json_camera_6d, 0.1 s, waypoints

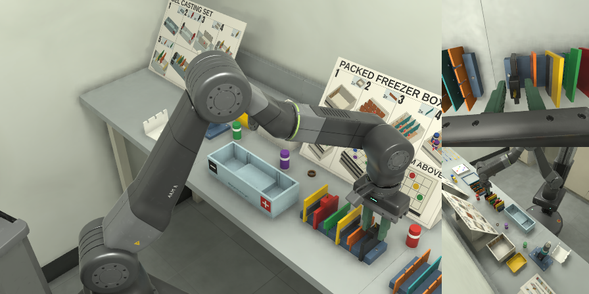R 343 184 1094, 6 80 60, -65 -42 63, 30. Camera 906, -6 -80 -60
{"arm": {"position": [0.343, 0.184, 1.094], "rotation": [-0.757, 0.429, -0.492, -0.650, -0.422, 0.632], "gripper": 0.030}}

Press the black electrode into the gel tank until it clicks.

{"arm": {"position": [0.344, 0.184, 1.094], "rotation": [-0.757, 0.431, -0.491, -0.650, -0.429, 0.627], "gripper": 0.000}}
